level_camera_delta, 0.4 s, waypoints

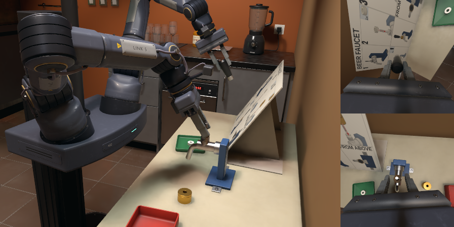R 107 345 781, 52 85 -8, -15 0 -99, 42. L 206 238 1135, 51 85 -10, -84 52 17, 30. Base. Camera 491, 1 36 93, 100 -3 0

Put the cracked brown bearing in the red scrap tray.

R503502499501500501470 L500500501499500501492 B501499500
